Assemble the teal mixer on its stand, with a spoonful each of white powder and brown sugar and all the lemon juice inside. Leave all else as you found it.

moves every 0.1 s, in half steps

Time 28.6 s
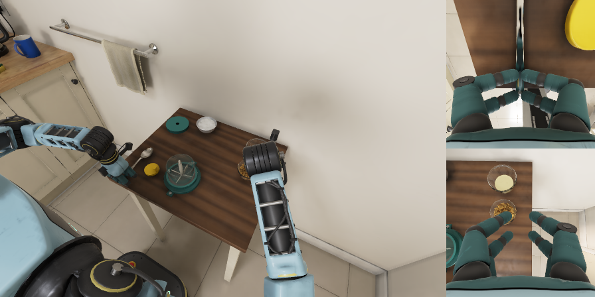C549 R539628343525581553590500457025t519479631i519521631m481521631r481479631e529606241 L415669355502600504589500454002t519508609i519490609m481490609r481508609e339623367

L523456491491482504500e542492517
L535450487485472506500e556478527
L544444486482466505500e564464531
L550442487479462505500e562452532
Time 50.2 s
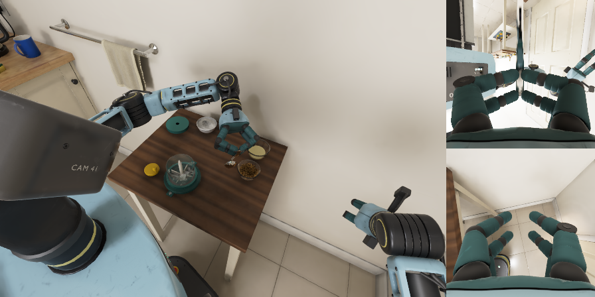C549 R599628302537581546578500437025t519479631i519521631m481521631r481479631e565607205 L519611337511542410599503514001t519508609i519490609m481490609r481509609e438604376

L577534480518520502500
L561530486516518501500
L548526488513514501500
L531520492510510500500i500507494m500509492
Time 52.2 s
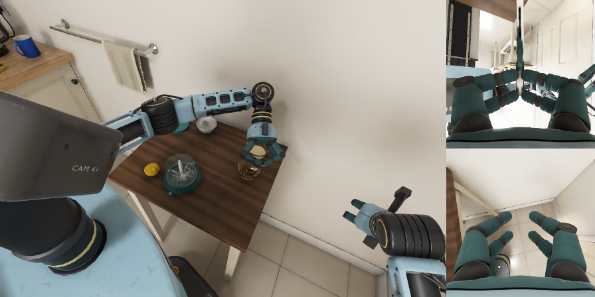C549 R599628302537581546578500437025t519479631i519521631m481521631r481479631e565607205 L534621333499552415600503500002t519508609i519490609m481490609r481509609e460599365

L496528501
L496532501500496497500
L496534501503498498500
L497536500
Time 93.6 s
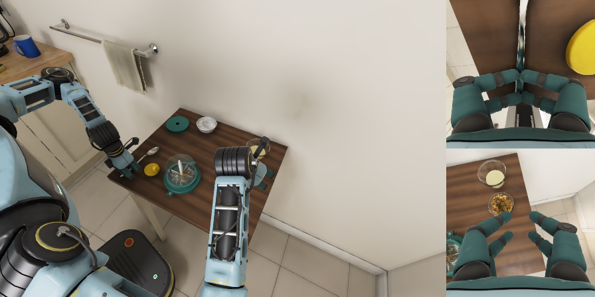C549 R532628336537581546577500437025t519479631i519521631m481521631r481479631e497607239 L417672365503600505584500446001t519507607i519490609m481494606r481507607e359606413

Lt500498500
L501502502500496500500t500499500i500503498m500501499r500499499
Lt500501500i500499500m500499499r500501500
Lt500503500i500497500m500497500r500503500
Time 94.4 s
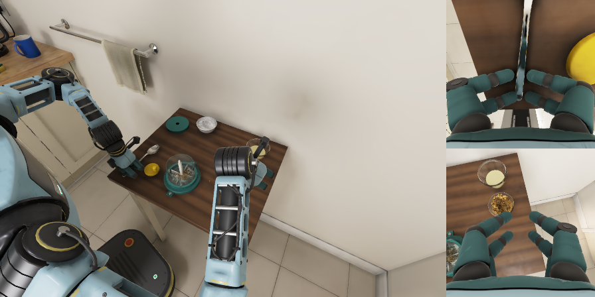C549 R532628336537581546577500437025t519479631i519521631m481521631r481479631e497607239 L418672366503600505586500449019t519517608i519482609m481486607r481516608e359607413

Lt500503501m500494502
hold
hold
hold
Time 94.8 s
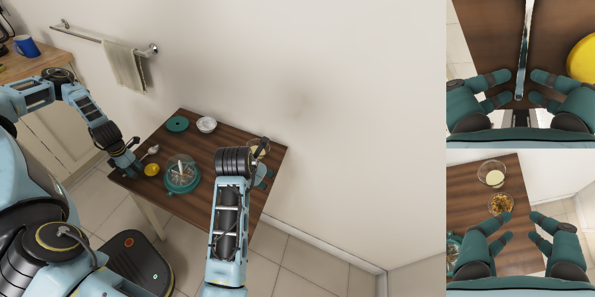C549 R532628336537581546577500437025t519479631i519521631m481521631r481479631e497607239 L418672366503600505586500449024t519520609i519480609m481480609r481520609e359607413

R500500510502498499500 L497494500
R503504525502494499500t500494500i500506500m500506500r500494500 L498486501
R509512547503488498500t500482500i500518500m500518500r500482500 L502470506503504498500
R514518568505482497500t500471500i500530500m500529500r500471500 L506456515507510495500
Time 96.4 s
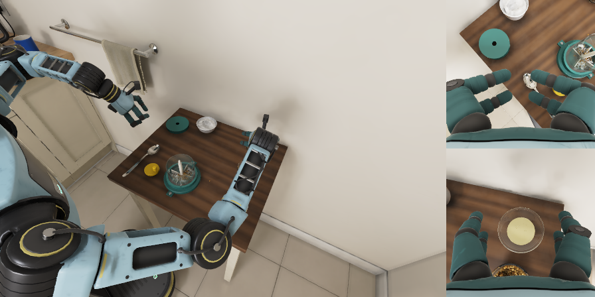C549 R543648388515571569598500479112t519434631i519566631m481566631r481434631e496621285 L434630400552583519534500406024t519520609i519480609m481480609r481520609e333589414

L507480517
L502490506502504496500
hold
L499500498
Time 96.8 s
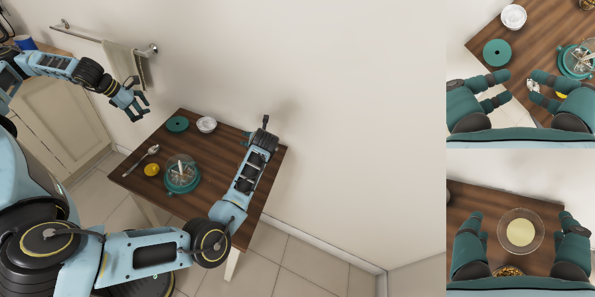C549 R544648388515571569598500479112t519434631i519566631m481566631r481434631e496621285 L435628403556581518530500405024t519520609i519480609m481480609r481520609e331589413

hold
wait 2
R499498498 L500500497
L499500496
R500498497
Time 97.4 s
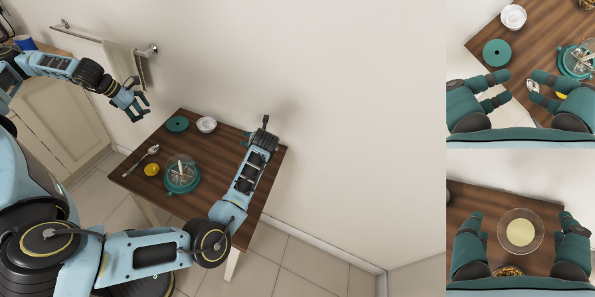C549 R544648388515571569598500479112t519434631i519566631m481566631r481434631e496621285 L436628402556581518530500405024t519520609i519480609m481480609r481520609e331589413

hold
L499500498
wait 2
R497504500
R497512500
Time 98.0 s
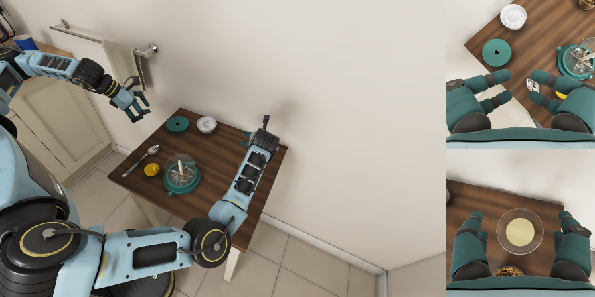C549 R544648388515571569598500479112t519434631i519566631m481566631r481434631e496621285 L436628402556581518530500405024t519520609i519480609m481480609r481520609e331589413

R497526500
R499538498
R499548498
R498552497
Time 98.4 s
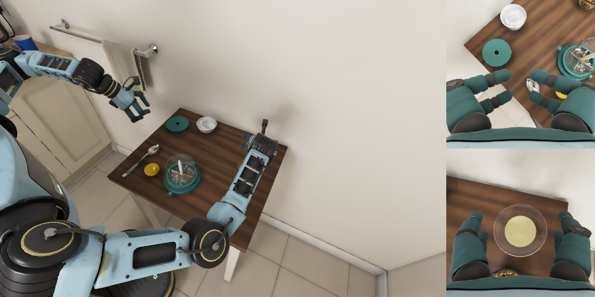C549 R544654388515571569598500479112t519434631i519566631m481566631r481434631e495623285 L436628402556581518530500405024t519520609i519480609m481480609r481520609e331589413

R498548497
R498540497
R499528498
R499516498
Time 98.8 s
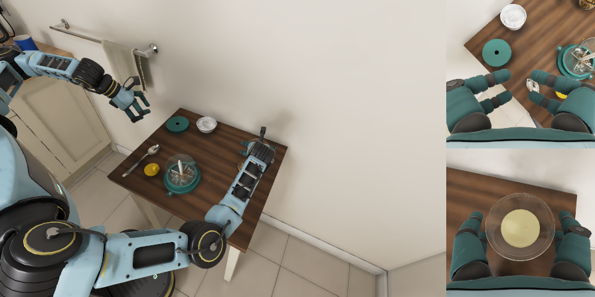C549 R544662388515571569598500479112t519434631i519566631m481566631r481434631e493625285 L436628402556581518530500405024t519520609i519480609m481480609r481520609e331589413

hold
hold
hold
Rt500512499i500488500m500488500r500512500
hold
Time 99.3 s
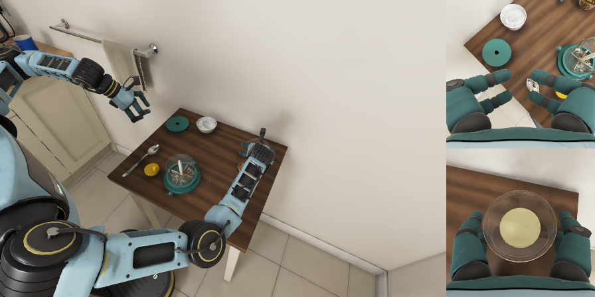C549 R544663388515571569598500479112t519436632i519564631m481564631r481436631e493626286 L436628402556581518530500405024t519520609i519480609m481480609r481520609e331589413

Rt500510499i500488500m500489500r500511500
Rt500499500i500489500m500490500r500510500
Rt500495500i500502500m500489499r500511499
Rm500489499r500511499
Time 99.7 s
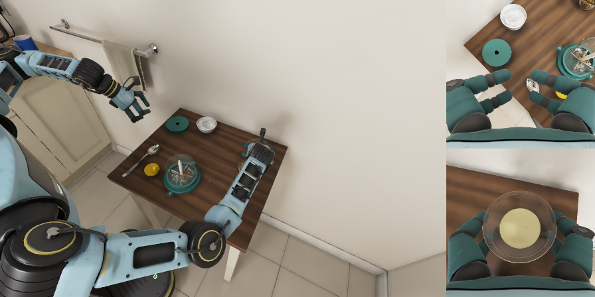C549 R544663388515571569598500479096t519441631i519553631m481550631r481450631e493626286 L436628402556581518530500405024t519520609i519480609m481480609r481520609e331589413

Rm500489499r500511499
Rm500488500r500512500
Rm500487500r500513500
Rm500492500r500500501
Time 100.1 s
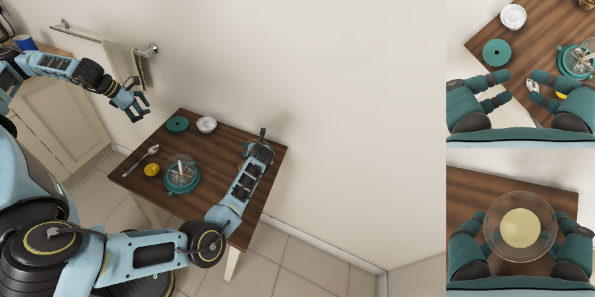C549 R544663388515571569598500479102t519440631i519558631m481540631r481460631e493626286 L436628402556581518530500405024t519520609i519480609m481480609r481520609e331589413

Rt500509502i500487502m500489499r500511499
Rt500518503i500474502m500477497r500524497
Rt500524502i500465500m500468493r500534493
Rm500468492r500534492
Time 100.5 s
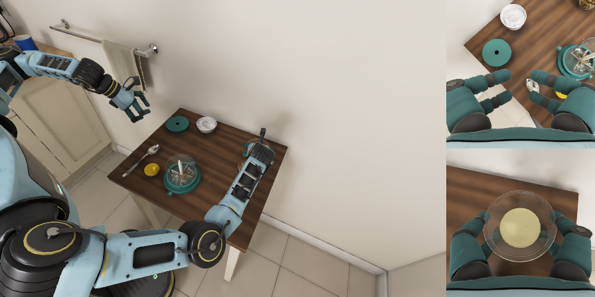C549 R544663388515571569598500479091t519445632i519552632m481538631r481461631e493626286 L436628402556581518530500405024t519520609i519480609m481480609r481520609e331589413

Rm500468492
hold
Rt500518502
hold
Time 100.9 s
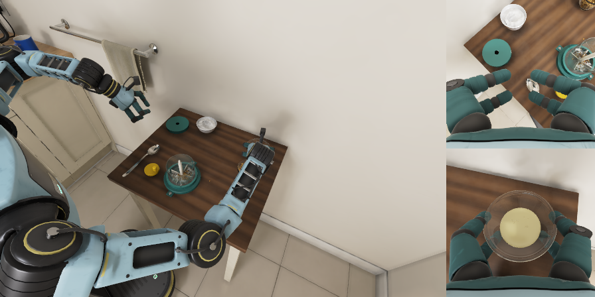C549 R544663388515571569598500479090t519446632i519552632m481538631r481461631e493626286 L436628402556581518530500405024t519520609i519480609m481480609r481520609e331589413

hold
R499494498
R499490498
R499482498500496500500
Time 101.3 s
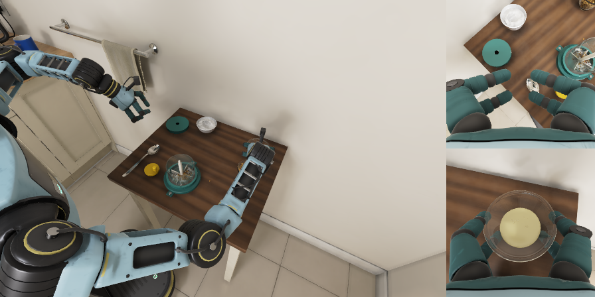C549 R544663388515571569598500479090t519446632i519552632m481538631r481461631e493625286 L436628402556581518530500405024t519520609i519480609m481480609r481520609e331589413

R495474496500492500500e508484501
R491464494497486500500e511478502
R487456492497480500500
R483452490496470498500
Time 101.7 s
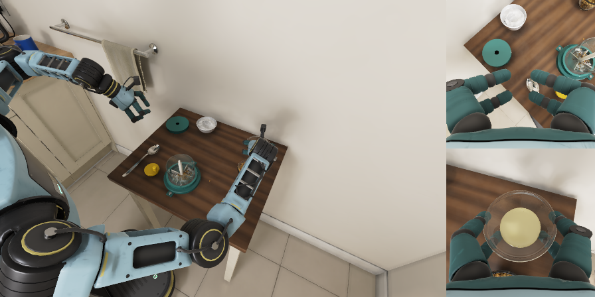C549 R543658387510572569599499487090t519446632i519552632m481538631r481461631e495623285 L436628402556581518530500405024t519520609i519480609m481480609r481520609e331589413

R478448486496464498500
R472452481494458499500
R465454478493456497500
R458460476493454497500
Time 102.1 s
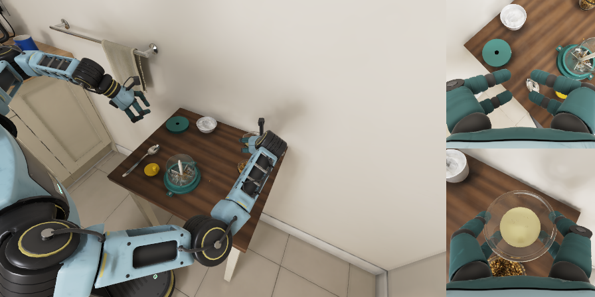C549 R538649385495574567599498510090t519446632i519552632m481538631r481461631e497619285 L436628402556581518530500405024t519520609i519480609m481480609r481520609e331589413

R454462473495454496500
R452468473495454496500
R449472473495454496500
R448474471495454496500
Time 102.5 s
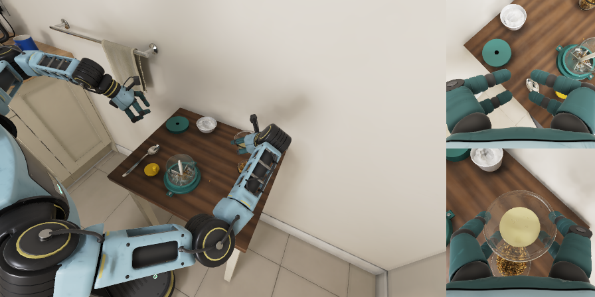C549 R530644380479576561593496537090t519446632i519552632m481538631r481461631e498616285 L436628402556581518530500405024t519520609i519480609m481480609r481520609e331589413

R448478471495454496500
R446480469495454493500
R445482470495452493500
R445484470495452493500
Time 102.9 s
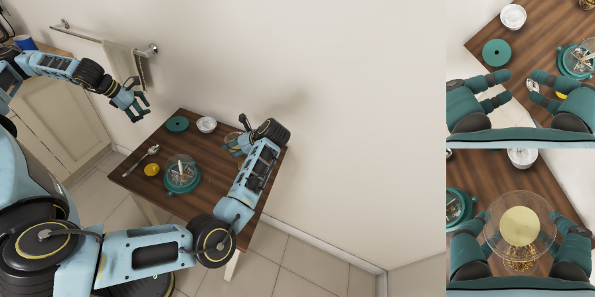C549 R520641375466579551579494561090t519446632i519552632m481538631r481461631e499615284 L436628402556581518530500405024t519520609i519480609m481480609r481520609e331589413

R443484472497452495500
R443486472497454495500
R442486470498454494500
R444488469498454494500
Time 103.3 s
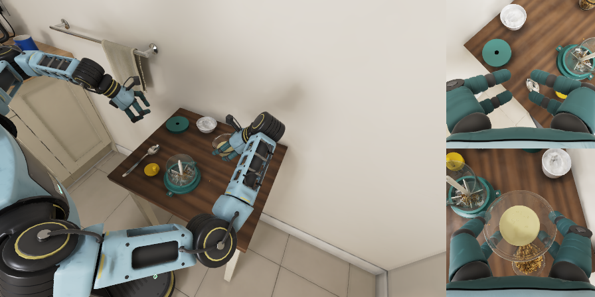C549 R511638370457581539559493581090t519446632i519552632m481538631r481461631e499615284 L436628402556581518530500405024t519520609i519480609m481480609r481520609e331589413

R444490469498454494500
R446492472498456494500e502494503
R450492474499458496500
R457494477499466496500
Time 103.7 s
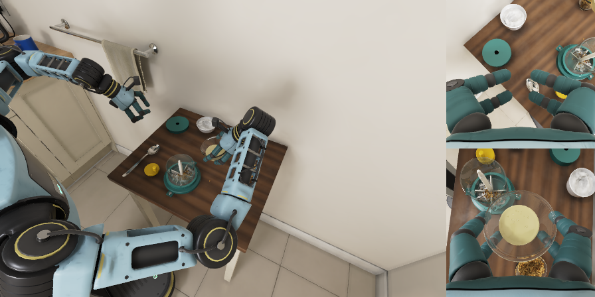C549 R501637365451583526535492593090t519446632i519552632m481538631r481461631e499615284 L436628402556581518530500405024t519520609i519480609m481480609r481520609e331589413

R466494480500472497500
R475496486500480497500
R483498490499486498500e503492500
hold
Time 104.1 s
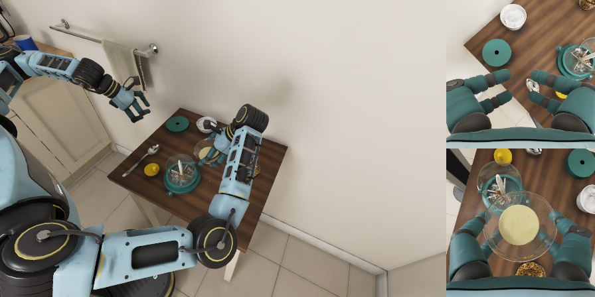C549 R496636362450584519521491597090t519446632i519552632m481538631r481461631e499614283 L436628402556581518530500405024t519520609i519480609m481480609r481520609e331589413

R495498496500498500500
hold
hold
hold
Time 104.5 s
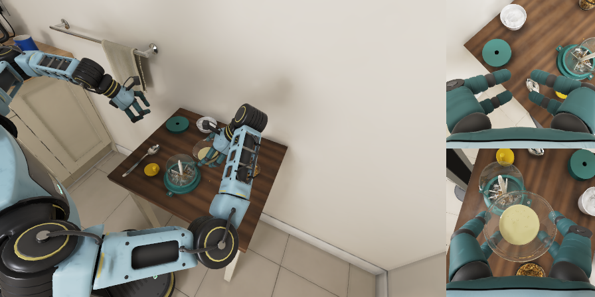C549 R496636362450584518520491598090t519446632i519552632m481538631r481461631e500614283 L436628402556581518530500405024t519520609i519480609m481480609r481520609e331589413

R496496498500500497500
R490496497501500492500
R479494495502500482500
R471492494503500473500
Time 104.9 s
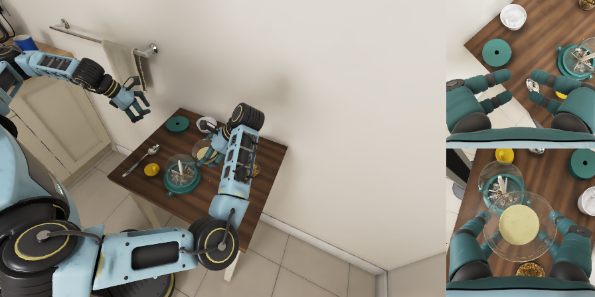C549 R495636362454587519520490597090t519446632i519552632m481538631r481461631e500614282 L436628402556581518530500405024t519520609i519480609m481480609r481520609e331589413

R461490493505500465500
R455488492505500462500
R451488490506500459500
R451488490507500461500
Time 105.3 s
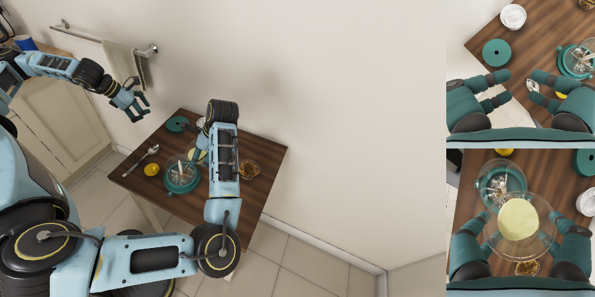C549 R488635361475594521517483597090t519446632i519552632m481538631r481461631e501613279 L436628402556581518530500405024t519520609i519480609m481480609r481520609e331589413

R454490491506500464500
R457490491506500467500t499518501i501470499m501468492r501533492
R465492493505500469500i501470499m501468492r501533492
R474492494505498472500i501470499m501468492r501533492
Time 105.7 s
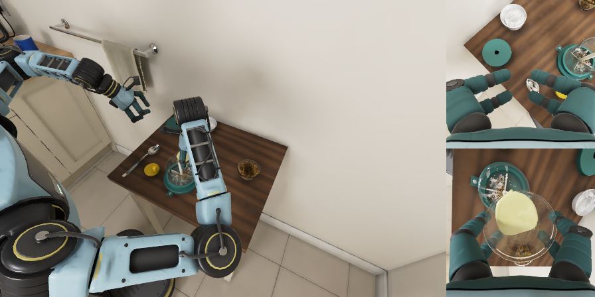C549 R481633360496597525513476596089t519446631i519552632m481538631r481461631e501612279 L436628402556581518530500405024t519520609i519480609m481480609r481520609e331589413

R481494494503498473500i501470500m501468492r501533493
R487492495504500475500i501470500m501468492r501533492e505480507
R488492496505500477500i501470500m501468492r501533492e506470505
R490492497505500477500i501470500m501468492r501533492e506472505
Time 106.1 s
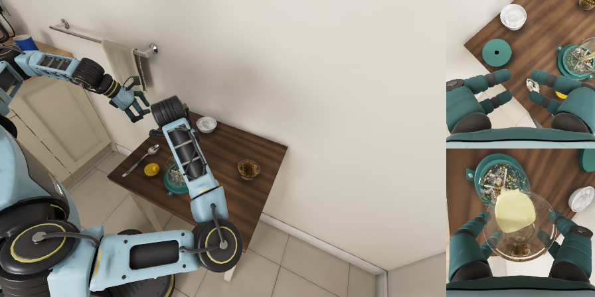C549 R479633359511595528508471596089t519446631i519552632m481538631r481461631e502610280 L436628402556581518530500405024t519520609i519480609m481480609r481520609e331589413

R490494497504500478500e503480510
R490494497503500476500e504482509
R489492495503500476500e504472512
R489492495504500475500e504472512
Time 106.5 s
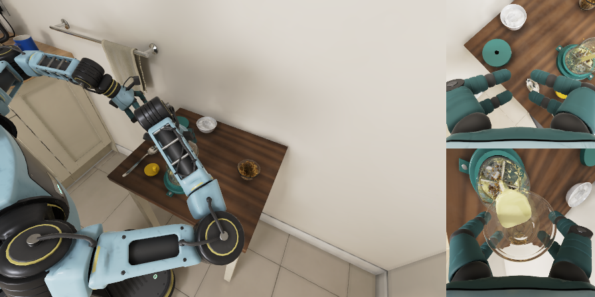C549 R478632359525592530503469595089t519446631i519552632m481538631r481461631e502605282 L436628402556581518530500405024t519520609i519480609m481480609r481520609e331589413

R489492495505500477500e502470513
R490494497505500477500e502468513
R490492497505500477500e500460517
R488492496503500476500e501460519
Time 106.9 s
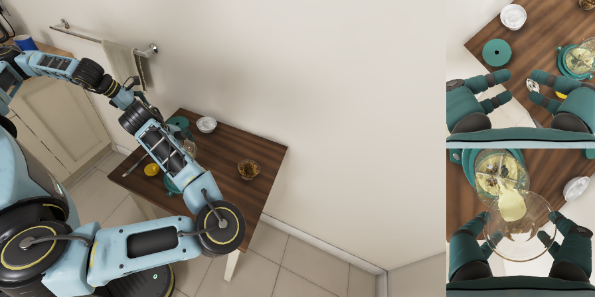C549 R476631359539586532499465594089t519446631i519552632m481538631r481461631e503600284 L436628402556581518530500405024t519520609i519480609m481480609r481520609e331589413

R488492496503500476500e497458524
R488494496504500478500e496458522
R489494495505500477500e495460523
R489494495505500477500e493456522
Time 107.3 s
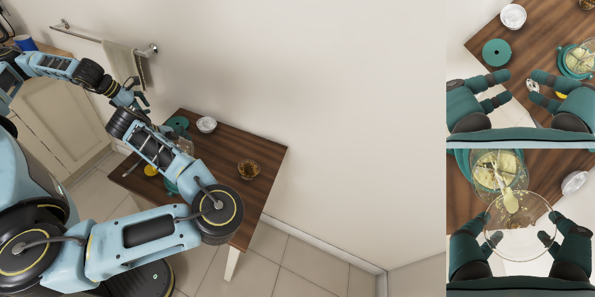C549 R475629359551579534493464593089t519446631i519552632m481538631r481461631e502592288 L436628402556581518530500405024t519520609i519480609m481480609r481520609e331589413

R488494494504500478500e488456528
R488494496504500478500e486452529
R488494496502500479500e486458529
R489494495503500480500e485468528
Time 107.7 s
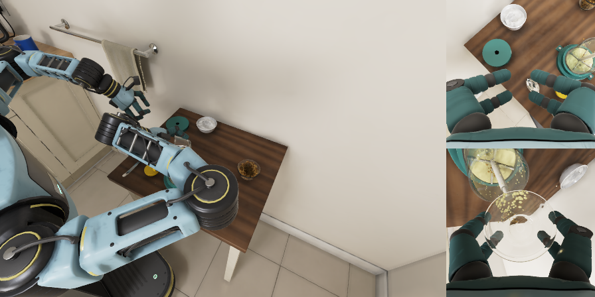C549 R473628358561570536488463592089t519446631i519552632m481538631r481461631e500584293 L436628402556581518530500405024t519520609i519480609m481480609r481520609e331589413

R492496496502500486500e488476521
R495496496501500492500e489482515 L500498497
R496498498501500494500
hold
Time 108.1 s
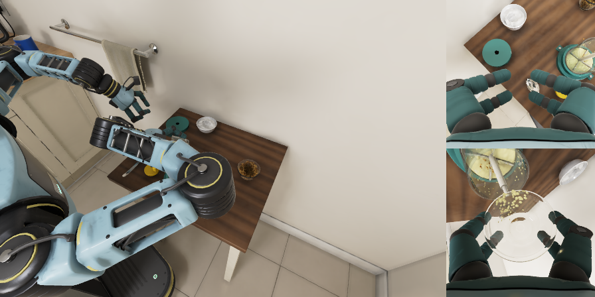C549 R472628358566565537485463592089t519446631i519552632m481538631r481461631e498581296 L436628402556581518530500405024t519520609i519480609m481480609r481520609e331589413

hold
hold
hold
hold
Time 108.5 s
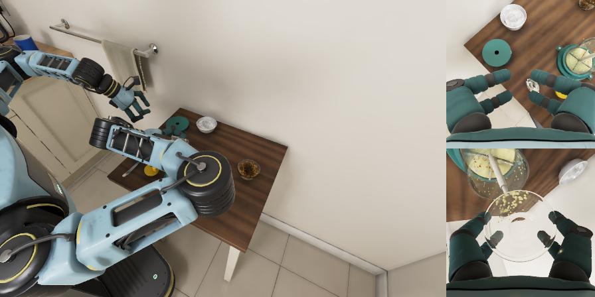C549 R472628358567565537485463592089t519446631i519552632m481538631r481461631e498581296 L436628402556581518530500405024t519520609i519480609m481480609r481520609e331589413

hold
hold
hold
hold
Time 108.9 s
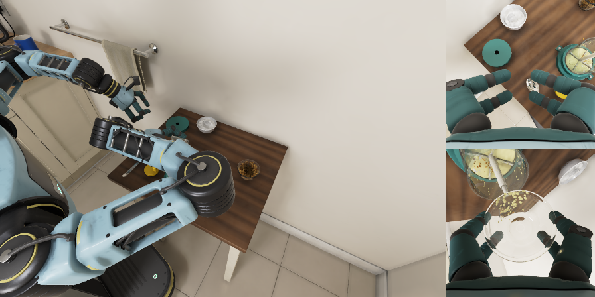C549 R472628358567565537485463592089t519446631i519552632m481538631r481461631e498581296 L436628402556581518530500405024t519520609i519480609m481480609r481520609e331589413

hold
hold
hold
hold
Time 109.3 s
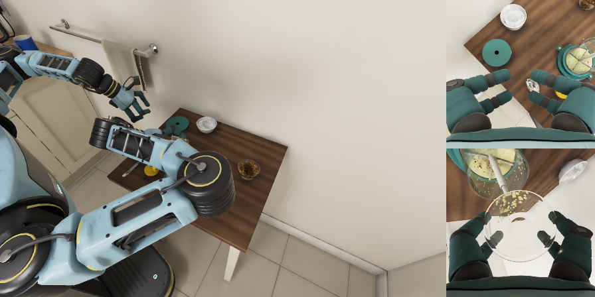C549 R472628358567565537485463592089t519446631i519552632m481538631r481461631e498581296 L436628402556581518530500405024t519520609i519480609m481480609r481520609e331589413

hold
hold
hold
hold
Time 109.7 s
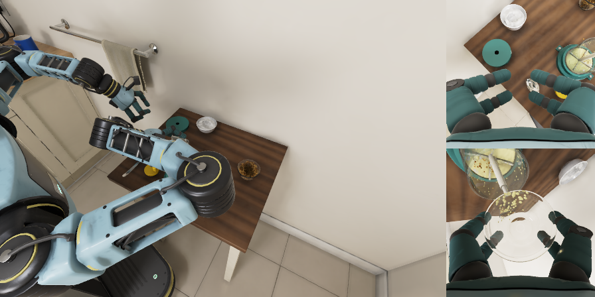C549 R472628358567565537485463592089t519446631i519552632m481538631r481461631e498581296 L436628402556581518530500405024t519520609i519480609m481480609r481520609e331589413

hold
hold
hold
hold
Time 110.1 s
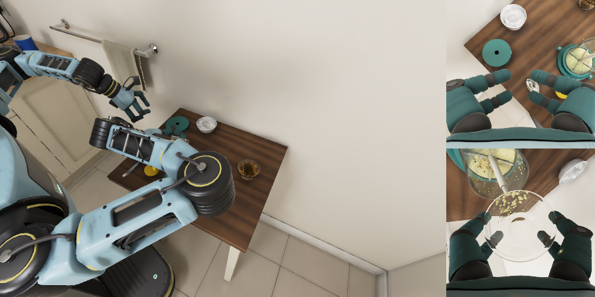C549 R472628358567565537485463592089t519446631i519552632m481538631r481461631e498581296 L436628402556581518530500405024t519520609i519480609m481480609r481520609e331589413

hold
hold
R503498498499500506500e505494489
R509500499499500516500e507486475
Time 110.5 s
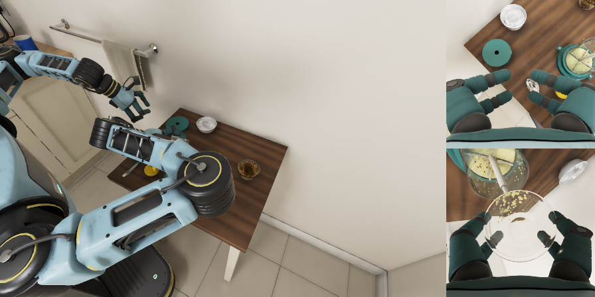C549 R472628358566565537485463592089t519446631i519552632m481538631r481461631e498581296 L436628402556581518530500405024t519520609i519480609m481480609r481520609e331589413

R514500500495500531500e515482452
R520502501492500545500e523494435
R526504502490500559500e528516422
R530508501490500569500e525536421
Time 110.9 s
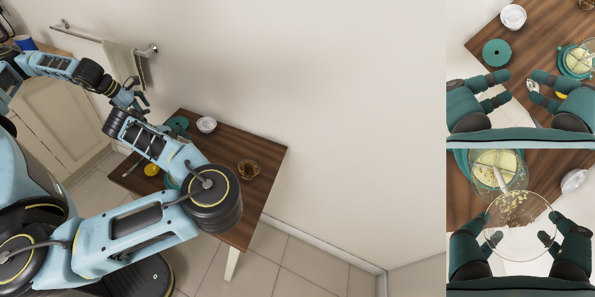C549 R475629359549581534494465593089t519446631i519552632m481538631r481461631e502579286 L436628402556581518530500405024t519520609i519480609m481480609r481520609e331589413

R533512501489500574500
R534512503489500574500
R542512507489502571500
R551510510490506569500
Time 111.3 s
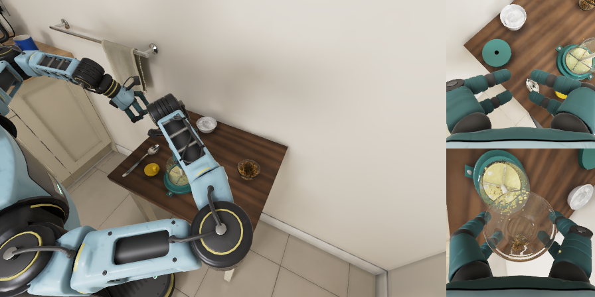C549 R480632359508596526509473596089t519446631i519552632m481538631r481461631e505586275 L436628402556581518530500405024t519520609i519480609m481480609r481520609e331589413

R568508516494518561500
R581508524497530551500
R592510533500546542500
R598514538501560533500
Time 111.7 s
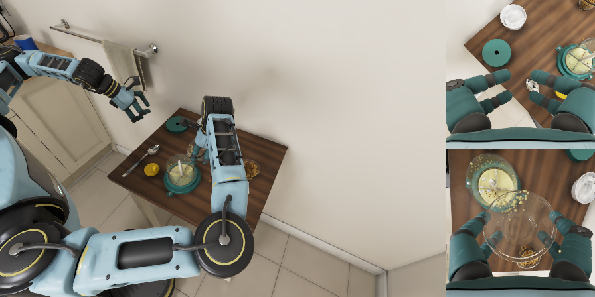C549 R493633364479595525532483593089t519446631i519552632m481538631r481461631e505591274 L436628402556581518530500405024t519520609i519480609m481480609r481520609e331589413

R602518543505570528500
R603522545506574525500e497514520
R603528545509574523500e496516522
R601532546512576521500e496518522
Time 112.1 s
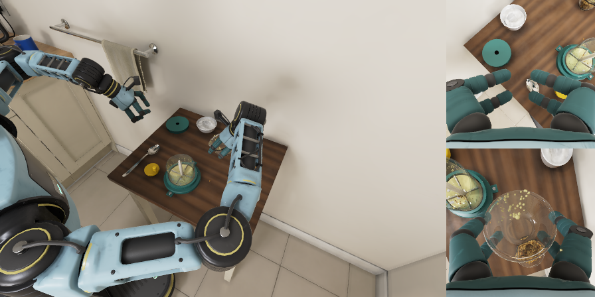C549 R511637372475589537570490570089t519446631i519552632m481538631r481461631e504594277 L436628402556581518530500405024t519520609i519480609m481480609r481520609e331589413

R600536544515576518500e495520518
R597540544517576517500
R593546542520576515500
R588556541522576514500
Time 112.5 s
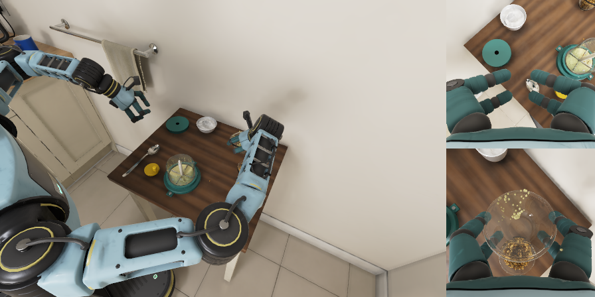C549 R529644380486583555595496531089t519446631i519552632m481538631r481461631e504598281 L436628402556581518530500405024t519520609i519480609m481480609r481520609e331589413

R577562536522572511500
R564568531522568507500
R545564522518556505500
R528558515514542502500
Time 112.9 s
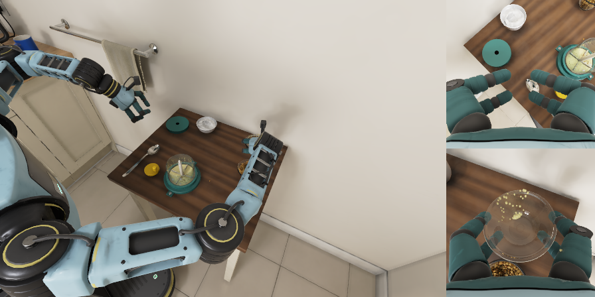C549 R542656386506575566600501490089t519446631i519552632m481538631r481461631e502604283 L436628402556581518530500405024t519520609i519480609m481480609r481520609e331589413

R511544509510524500500
R501532504506512498500
R496516501
R494510499t500513502i501478501m500475496r500525496
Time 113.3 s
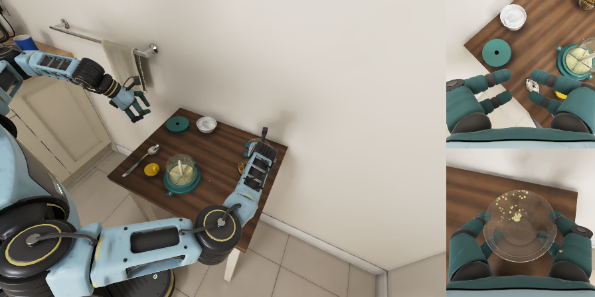C549 R545663388513572568598502479089t519446631i519552632m481538631r481461631e501608283 L436628402556581518530500405024t519520609i519480609m481480609r481520609e331589413

R497504500500500500500t500504501i500493501m500491500r500509500
Rt500499500i500501500m500501500r500499500
Rt500497500i500503500m500503500r500497500
Rt500496500i500504500m500505500r500495500
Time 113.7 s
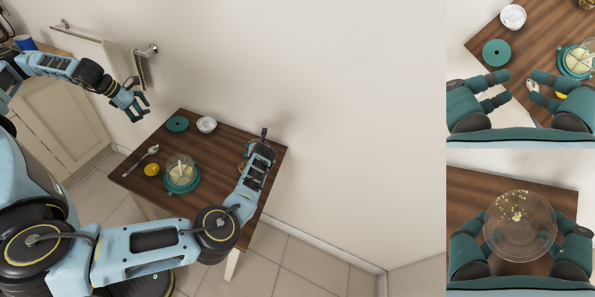C549 R544663388514572568598501479095t519444631i519555631m481540631r481459631e501608284 L436628402556581518530500405024t519520609i519480609m481480609r481520609e331589413

R497500500t500489500i500512500m500528499r500472499
Rt500489499i500513499
Rt500493500i500509500m500521499r500480499
Rt500499500i500503500m500508499r500494499
